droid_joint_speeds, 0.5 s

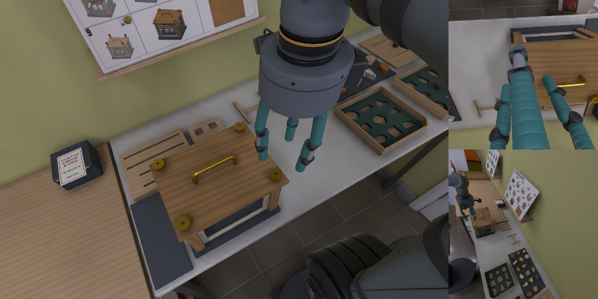R joints -54 62 -10 101 -35 110 96, 366 98 310, -1 0 -100, -65 76 1, 61. Torso joints 756. Base. Camera 192 273 670, 53 -19 -82, -46 -89 -9

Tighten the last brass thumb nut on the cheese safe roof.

done
